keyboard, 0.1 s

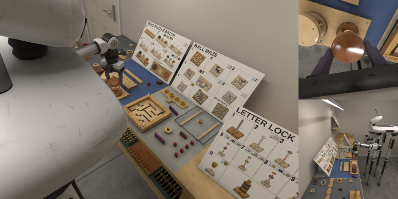R -169 586 821, 0 100 -1, 92 0 -39, 69. Base. Camera 696, 3 66 75, 100 -4 0

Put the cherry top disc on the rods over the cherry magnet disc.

> f1 x11
